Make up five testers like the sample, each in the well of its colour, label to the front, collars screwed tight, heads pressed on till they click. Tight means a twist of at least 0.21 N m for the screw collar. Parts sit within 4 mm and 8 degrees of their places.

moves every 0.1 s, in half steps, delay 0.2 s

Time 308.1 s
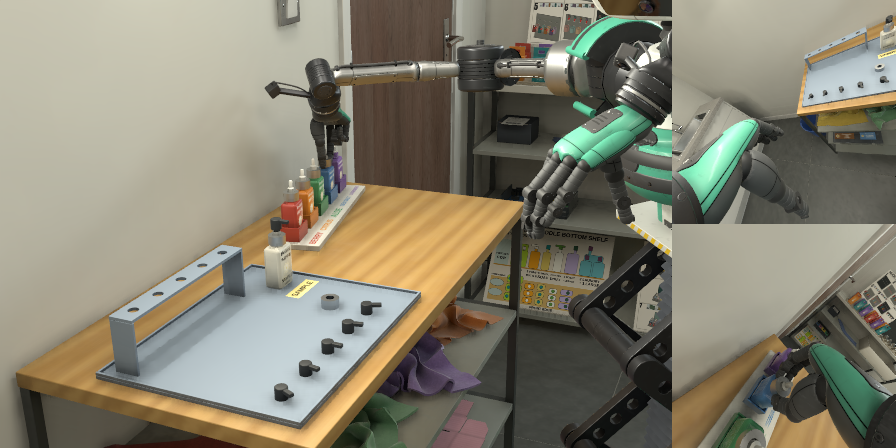C520 R487631714499600500513500599022t515527624i524564625m506565626r490543556l478542551e568583705 L568590496500600501598499518096t515512623i521394624m504394625r487393622l472396602e651597476

R500500500
Rt501507498i499498499m500495498
Rt500502500i500499500m500499500
R500500500500494500500t500499500i500501500m500501500
R500500500500474500500t500499500i500502500m500502500
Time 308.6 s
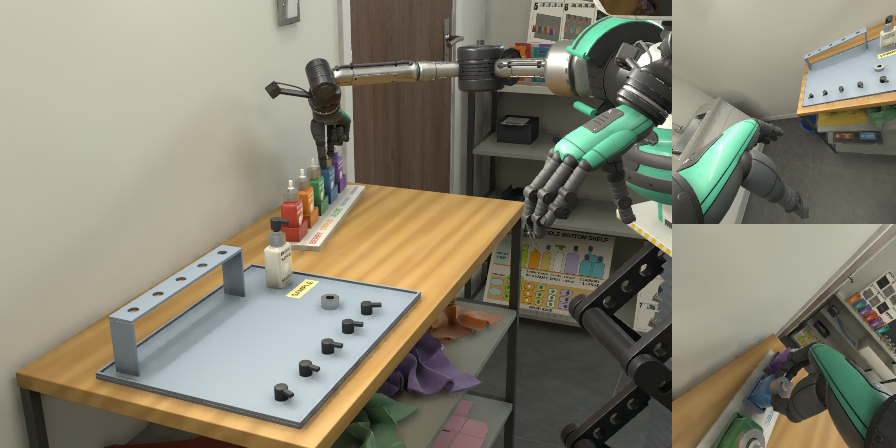C520 R487631714500600500513500599023t515526624i524564625m507565626r490543556l478542551e568583705 L568590496500600501598499518096t515512623i521394624m504394625r487393622l472396602e651597476

R500500500500452498500t500498500i500502500m500502500
R500500500500428500500t500498500i500503500m500503500
R500498500498410500500t500494500i500507500m500507500r500499502l500499501
R502498500498402500500t500496500i499507500r500498504l500499504
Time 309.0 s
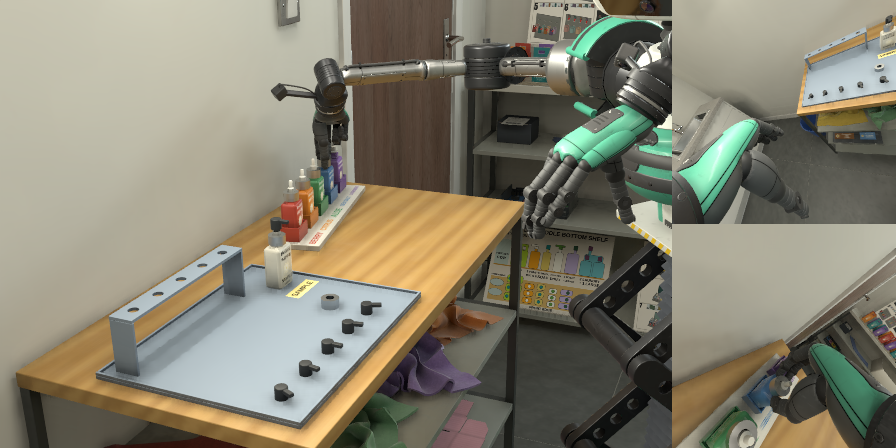C520 R486631714501600500488500599027t515524624i524567625m507567626r490543556l478542551e572583708 L568590496500600501598499518096t515512623i521394624m504394625r487393622l472396602e651597476

R500498500500402500500t500498500i500504500r500499503l500499503
R500500500500402502500i500501500r500499506l501499505
R500498500498402502500m500500499l500500503
R502498502498404500500r500500504l500500503
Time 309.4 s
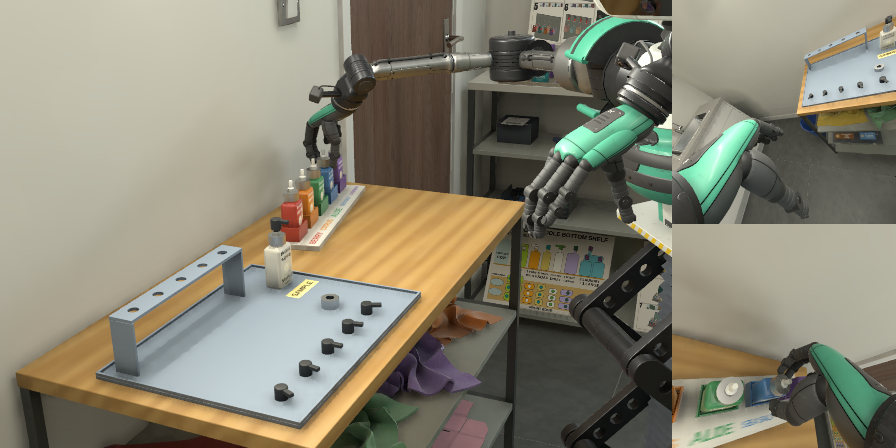C520 R486631714501600501426500567038t515520625i524573625m507573626r490541559l478540554e586581719 L568590496500600501598499518096t515512623i521394624m504394625r487393622l472396602e651597476

R500498502498406500500r500500502l500500502
R498498502498408502500r500500502
R498498502498410502500
R498500502498410502500l501500501e470506486
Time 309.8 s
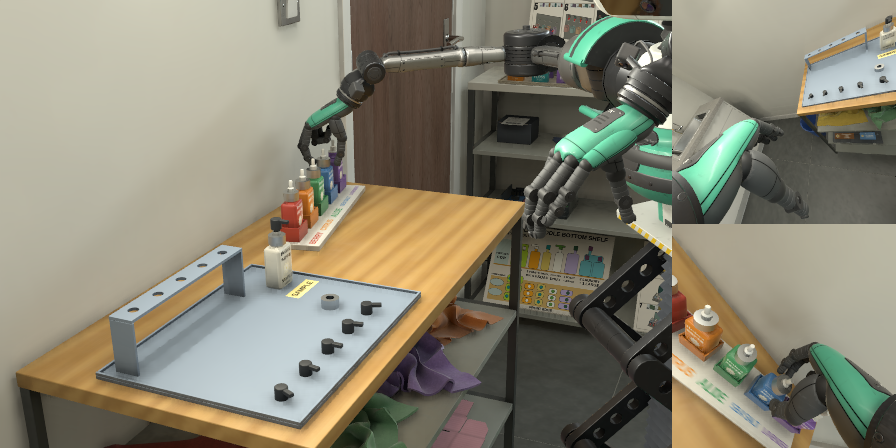C520 R487631714501600501400501504037t515520625i524573625m507573625r490541564l478540558e594579723 L568590496500600501598500518096t515512623i521394624m504394625r487393622l472396602e651597476

R498500502498408500500r500500501
R498498502498410500500l500499501
R500500500498412500500l500499501
R500498500500428500500
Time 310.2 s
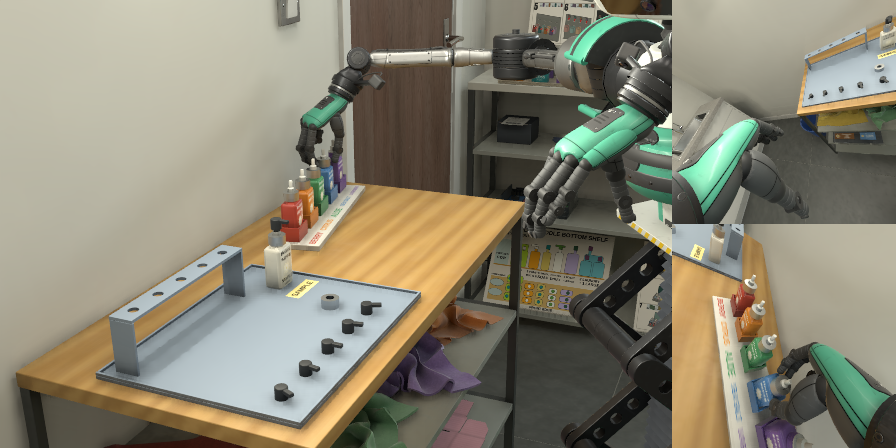C520 R486631714501600501419501441037t515520625i524573625m507573625r490541566l479540559e588580720 L568590496500600501598500518096t515512623i521394624m504394625r487393622l472396602e651597476

R500498498500462500500
hold
R502500500
hold
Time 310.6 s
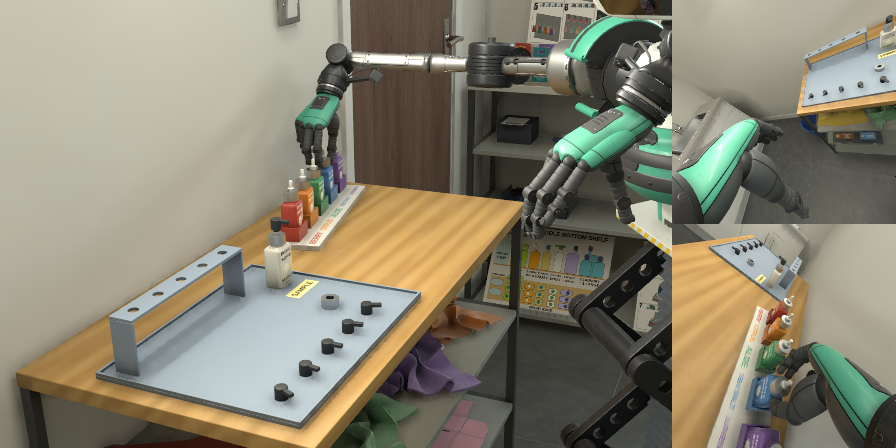C520 R486631714500600500449500414037t515520625i524573625m507573625r490541566l478539560e574583710 L568590496500600501598499518096t515512623i521394624m504394625r487393622l472396602e651597476

Rt500505500i500495500m500496500
hold
R500498500t500505500i500495500m500496500
Rt500505500i500495500m500496500
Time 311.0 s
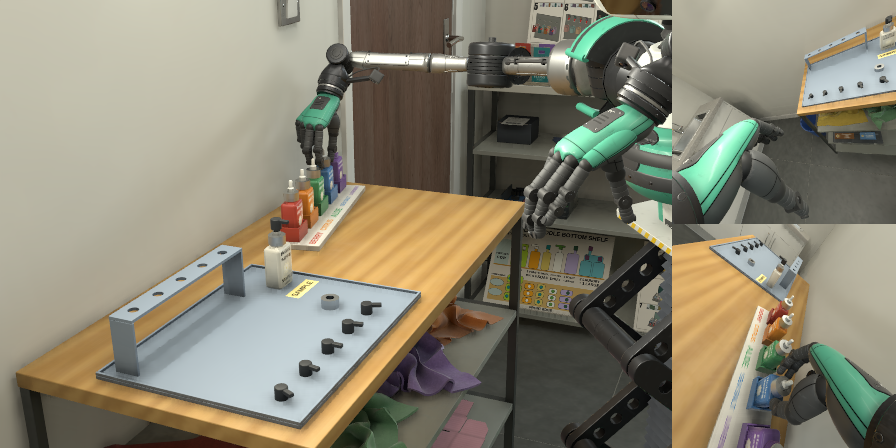C520 R486631714500600500449500414033t515523625i524571625m507571625r490541566l478539560e574583710 L568590496500600501598499518096t515512623i521394624m504394625r487393622l472396602e651597476

Rt500505500i500495500m500496500
Rt500505500i500495500m500496500
R500500500t500502499i499499499m499500500
Rt501507498i499497499m500498499r500500499l500500499
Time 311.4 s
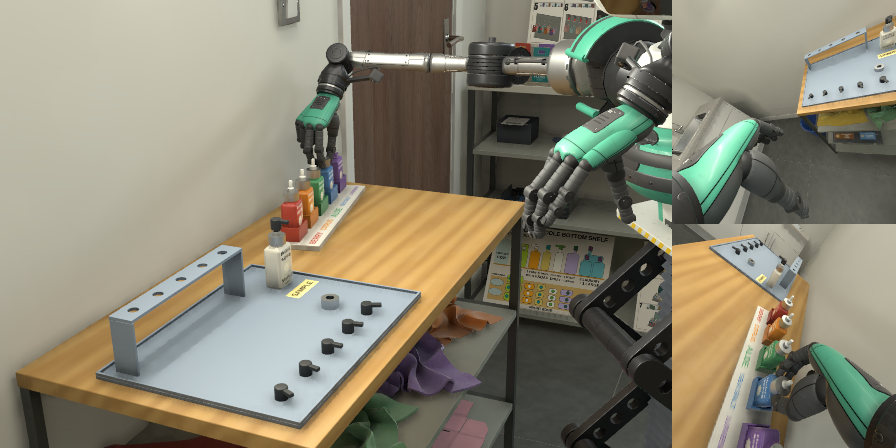C520 R486631714500600500449500414024t515527625i524566626m507567625r490541566l478539560e574583710 L568590496500600501598499518096t515512623i521394624m504394625r487393622l472396602e651597476

R500500502500512500500t501513496i499494498m500496498r500500497l501500497
R500500502500536500500t502516496i499492498m500494498e546492535
R502500500500562500500r500500497l501501497
R504500501500582502500r500500497l501501497
R502500500500592502500t502513496m500494498
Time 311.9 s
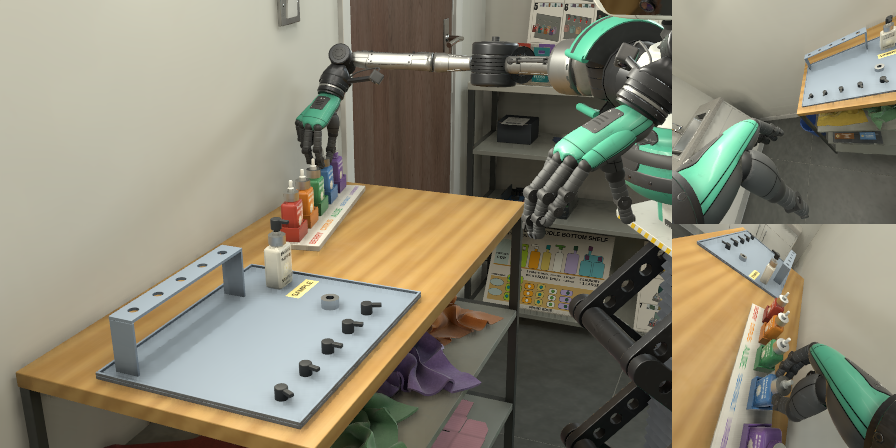C520 R486631714500600500439501420023t514528624i524566625m506567625r490541564l479539557e578582713 L568590496500600501598499518096t515512623i521394624m504394625r487393622l472396602e651597476

R502500500500592502500r500500497l500500498
R500500498500588502500r500500497l500500498
R500500498500588500500
R500500500500592500500r500501497l500501498
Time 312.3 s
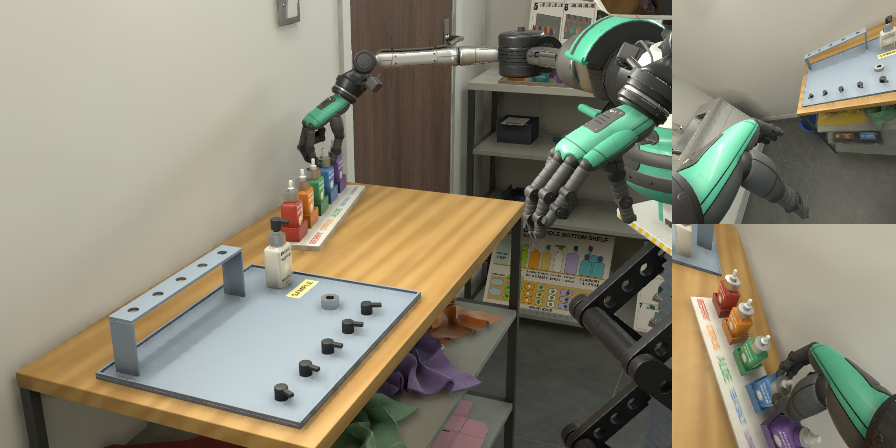C520 R486631714501600500404501472022t515529624i524566625m506567625r490540561l479540554e592579722 L568590496500600501598499518096t515512623i521394624m504394625r487393622l472396602e651597476

R500500500500596500500
R500500500500602500500
R500500500502610500500e440510471
R500500500502614500500r499501499l500501499
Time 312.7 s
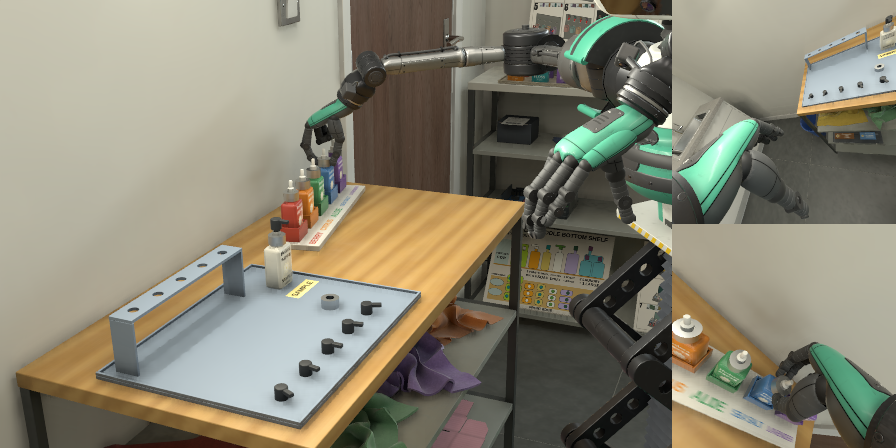C520 R487631714500600499407501537022t515529624i524566625m507567625r490541557l479541552e593579722 L568590496500600501598499518096t515512623i521394624m504394625r487393622l472396602e651597476

R500500500502614498500
R500500498500614498500
R502500498500602498500e419506432
R502500498500562498500
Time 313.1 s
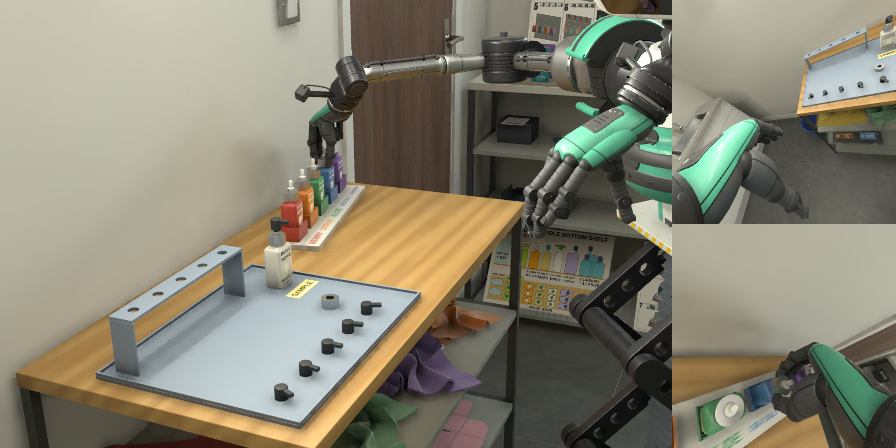C520 R486631714499600500463500593022t515529624i524566625m507567625r490542556l478542551e579582715 L568590496500600501598500518096t515512623i521394624m504394625r487393622l472396602e651597476

R502498498500524498500
hold
R502498498500500498500
hold
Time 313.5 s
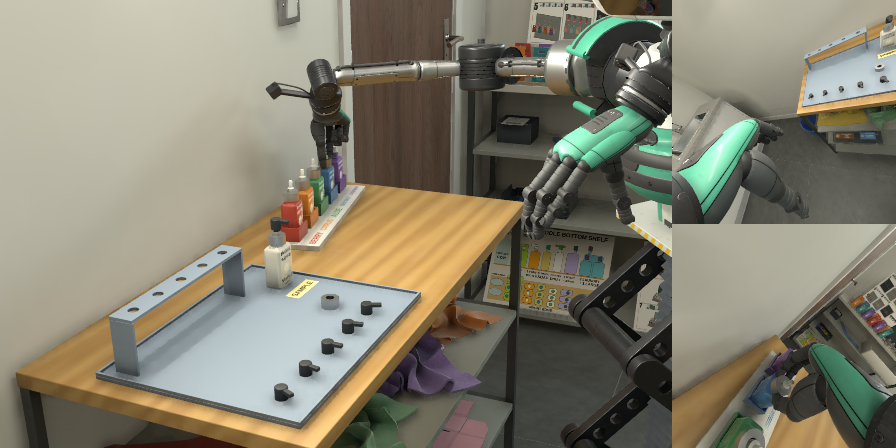C520 R486631714499600500510500599022t515529624i524566625m507567625r490542556l478542551e569583705 L568590496501600501598499518096t515512623i521394624m504394625r487393622l472396602e651597476

hold
R500500500t502509498i499494499m500495499r500501500
R500500500500494500500t500503500i500498500m500499500r500501500
R502500500500476500500t500499500i500501500m500501500r500499500
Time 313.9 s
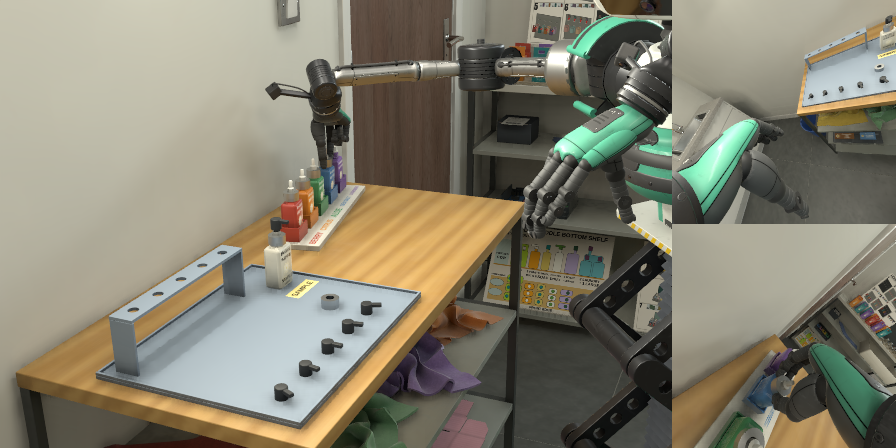C520 R487631714500600500510500599022t515529624i524566625m507567625r490542556l478542551e568583705 L568590496500600501598499518096t515512623i521394624m504394625r487393622l472396602e651597476

R502500500500454500500t500499500i500502500m500502500r500499500
R502500502498424500500t500499500i500502500m500503500
R500500502498400500500t500498500i500502500m500503500
R502498502498388500500t500495500i500505500m500505500r500500502l500499501
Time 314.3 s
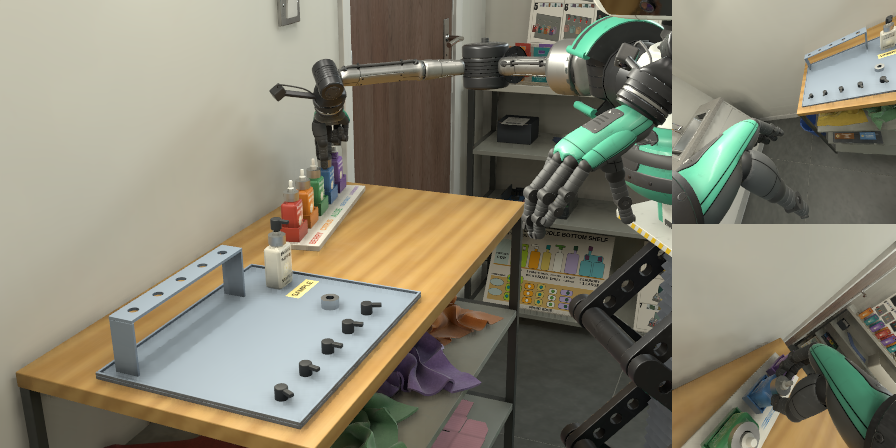C520 R487631714500600500493500600025t515527624i524567626m507568625r490542556l478542551e572582709 L568590496500600501598499518096t515512623i521394624m504394625r487393622l472396602e651597476

R502498500500386500500t500495500m500503500r500500504l500498504
R500498500500390502500m500502500r500499503l500499503
R500500500498398502500t500498500i499501500r500499506l501499505
R500498502498432502500
